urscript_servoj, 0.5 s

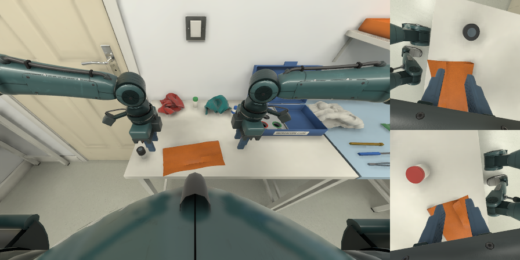R joints 103 44 -107 118 95 -78 -18, 387 -154 122, 0 1 -100, -100 -1 0, 34. L joints 109 41 -115 120 97 -73 -16, 379 147 119, 1 -1 -100, 100 -1 1, 34. Torso joints 343. Base. Head 0 48. Camera 106 2 489, 67 0 -74, 0 -100 0
servoj([1.8050, 0.7753, -1.8732, 2.0660, 1.6644, -1.3614, -0.3213]) # right
rq_move(177) # right
servoj([1.9111, 0.7144, -2.0009, 2.0933, 1.6956, -1.2681, -0.2716]) # left
rq_move(176) # left
set_torso([0.343])
set_base([0.000, 0.000, 0.0000])
set_head([0.0007, 0.8372])

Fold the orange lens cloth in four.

servoj([1.8068, 0.7730, -1.8724, 2.0686, 1.6645, -1.3626, -0.3160]) # right
servoj([1.9123, 0.7189, -2.0015, 2.0979, 1.6938, -1.2674, -0.2712]) # left
set_base([0.053, -0.058, -0.0042])
set_head([-0.0018, 0.8362])
